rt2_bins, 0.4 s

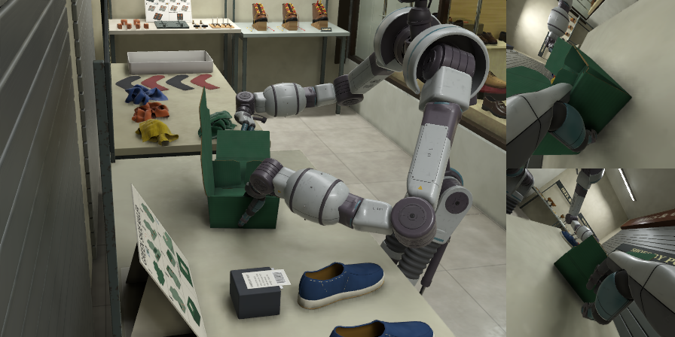R 599 -350 97, 30 55 -78, -17 83 52, 32, tips 22 32 153, 30 84 154, 6 84 154. L 606 141 33, 41 -5 -91, 6 100 -3, 8, tips 20 -44 152, 29 -71 153, 6 -73 154. Base. Camera 693 1938 945, -6 -92 -38, -100 5 3

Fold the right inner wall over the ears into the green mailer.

0 131 191 160 155 127 138 187 128 128 128 128 128 128 128 128 128 128 128 128 128 128 128 245 128 128 128 128 128 128 128 128 128 128 128 128
